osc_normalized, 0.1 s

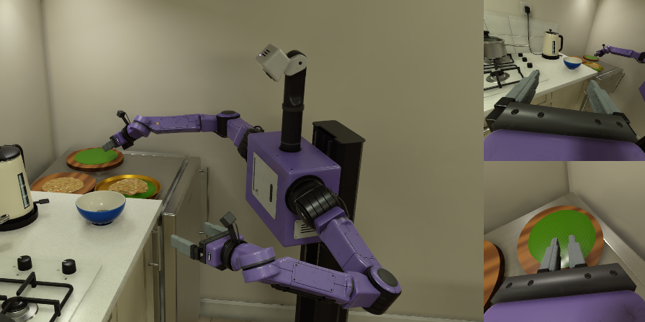R 508 -760 68, 57 -59 -57, -72 -69 0, 19. L 448 344 246, 45 -89 -7, -89 -45 -5, 94. Base. Camera 759 1508 928, -32 -87 -38, -94 33 3

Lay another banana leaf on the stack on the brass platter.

[0.010, -0.094, -0.023, 0.002, -0.007, -0.026, 0.59, 0.000, 0.000, 0.000, 0.000, 0.000, 0.000, -1.00, 0.000, 0.000, 0.000]
